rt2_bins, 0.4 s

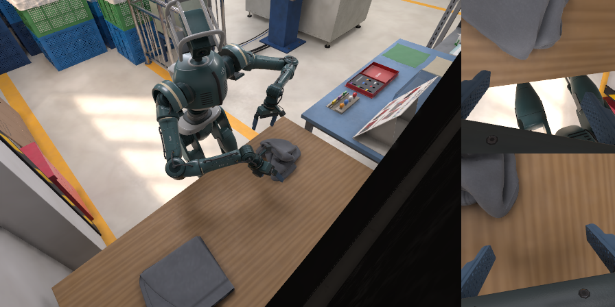R 542 -69 916, 39 39 -84, 90 3 43, 110. L 316 147 947, -8 -24 -97, -29 -92 25, 110. Base. Camera 937 -690 1945, -47 44 -76, 72 69 -5

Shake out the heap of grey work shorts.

0 76 157 123 121 193 120 0 128 128 128 128 128 128 0 128 128 128
